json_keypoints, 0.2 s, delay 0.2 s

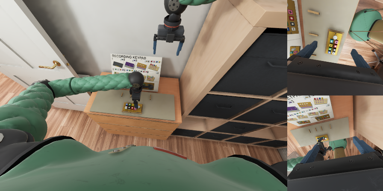R 637 -61 461, 0 0 -100, 0 -100 0, 110. L 507 85 167, 1 0 -100, -100 3 -1, 110. Camera 134 8 803, 54 5 -84, 10 -100 0
{"right": {"points": [637.5, -61.2, 580.6, 637.2, 3.7, 460.5, 637.2, -126.3, 460.6]}, "left": {"points": [505.8, 84.9, 287.0, 441.7, 86.3, 166.6, 571.4, 83.0, 167.4]}}

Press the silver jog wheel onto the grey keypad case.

{"right": {"points": [637.3, -61.2, 580.6, 637.2, 3.7, 460.5, 637.1, -126.3, 460.6]}, "left": {"points": [506.0, 84.3, 290.7, 442.0, 85.8, 170.3, 571.7, 82.4, 171.1]}}
